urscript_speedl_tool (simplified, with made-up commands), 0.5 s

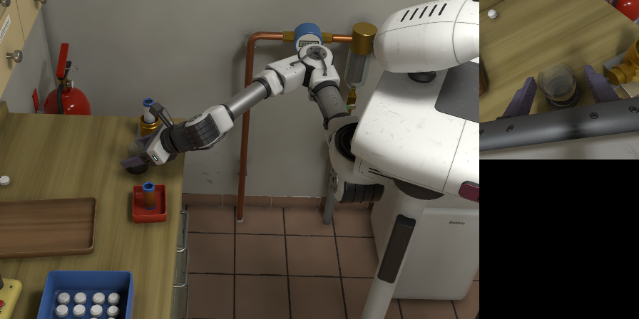R -216 1097 1199, -77 58 27, 32 -1 95, 72. Base. Camera 1142, 3 68 73, 100 -4 0

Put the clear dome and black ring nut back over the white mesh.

speedl(in_tool([0.000, 0.000, 0.000, 0.01, 0.00, -0.01]), a=5)
rq_move(169)
set_base([0.000, 0.000, 0.000])
